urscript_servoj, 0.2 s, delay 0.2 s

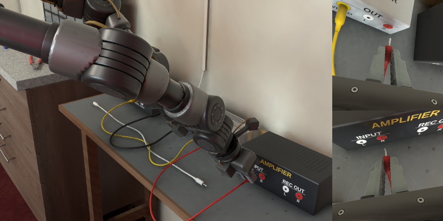R joints 76 23 -122 57 -16 -5 -79, 739 -231 63, 56 24 -80, 49 -87 8, 10. L joints 72 -10 -122 50 -34 -34 3, 689 -31 61, 69 -5 -73, 38 -83 42, 10. Torso joints 851. Camera 368 -1046 656, 17 89 -42, 98 -19 0
servoj([1.3224, 0.4008, -2.1246, 1.0013, -0.2791, -0.0821, -1.3805]) # right
rq_move(231) # right
servoj([1.2600, -0.1721, -2.1269, 0.8794, -0.5890, -0.5974, 0.0458]) # left
rq_move(231) # left
set_torso([0.851])

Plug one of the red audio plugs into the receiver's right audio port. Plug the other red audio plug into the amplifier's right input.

servoj([1.2746, 0.3387, -2.1249, 0.8673, -0.2617, -0.0258, -1.3884]) # right
rq_move(254) # right
servoj([1.1965, -0.1933, -2.1165, 0.7409, -0.5182, -0.5483, -0.0546]) # left
rq_move(254) # left
